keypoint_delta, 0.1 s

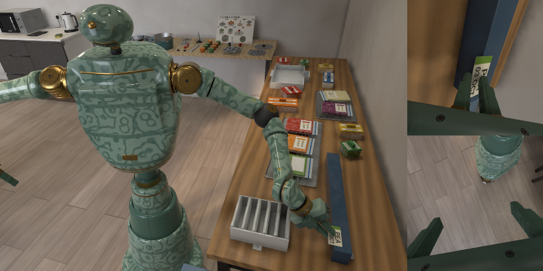R -724 608 712, 16 94 31, 89 0 -46, 110. L 359 772 567, 67 70 -22, 67 -71 -21, 13. Base. Camera 1702, -3 55 83, 100 6 0

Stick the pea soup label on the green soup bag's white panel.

R500500500 L501498500492509502510490496 B500500500
